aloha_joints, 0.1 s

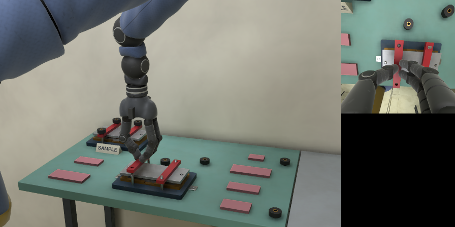R joints 114 13 -123 118 -56 9 -107, 610 33 890, 0 0 -100, 47 -88 0, 0, tips 0 -10 177, 15 12 178, -15 12 179. Torso joints 666. Base. Camera -56 -875 1376, 62 72 -31, 75 -66 -2
[1.990, 0.222, -2.139, 2.059, -0.981, 0.150, -1.866, 0.00, 0.000, -0.010, 0.177, 0.015, 0.012, 0.178, -0.015, 0.012, 0.179, 0.666, 0.000, 0.000, 0.000]

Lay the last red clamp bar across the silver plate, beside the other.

[1.986, 0.224, -2.140, 2.056, -0.979, 0.150, -1.869, 0.00, 0.000, 0.005, 0.170, 0.015, 0.001, 0.173, -0.015, 0.001, 0.174, 0.666, 0.000, 0.000, 0.000]
